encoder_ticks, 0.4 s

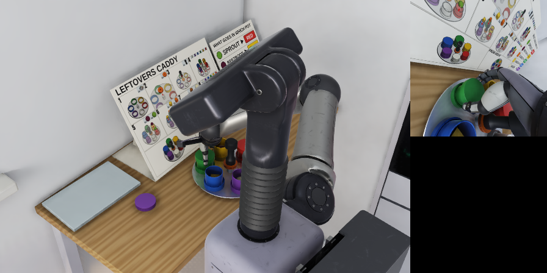R joints 131 59 26 110 -123 -57 101, 507 -319 59, 1 0 -100, 77 -64 1, 52, tips 12 7 104, 20 72 105, 5 72 105, -8 36 47. Torso joints 745. Base. Camera -259 413 950, 57 -55 -61, -69 -72 0
3542,2717,2342,3298,653,1397,3194,52,12,7,104,20,72,105,5,72,105,-8,36,47,745,0,0,2048

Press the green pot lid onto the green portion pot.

3552,2719,2340,3301,665,1392,3183,63,12,-1,104,20,78,105,5,79,105,-8,36,47,745,0,0,2048
